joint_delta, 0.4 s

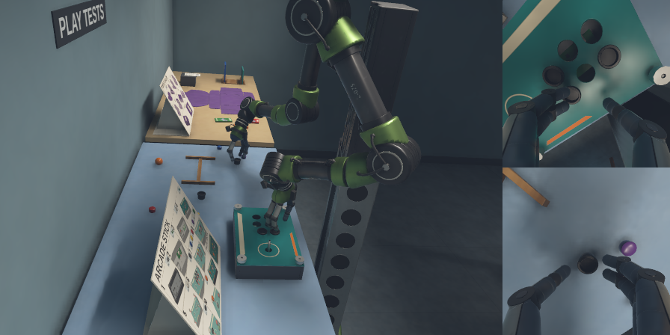R joints 45 -4 84 38 -92 72, 354 -402 40, -1 0 -100, -50 -86 0, 46, tips 0 -31 145, 12 32 146, -12 31 147. L joints -26 -47 119 41 -79 76, 103 132 89, 0 0 -100, -50 -87 0, 48, tips 0 33 145, 12 -32 147, -12 -32 147. Torso joints 844. Base. Camera 79 1187 820, 11 -88 -46, -98 -17 8

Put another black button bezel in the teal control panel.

R501504475499517485486t500507500i500493500m500493500 L600613496489403552505t500502500i500497500m500498500 B500500500
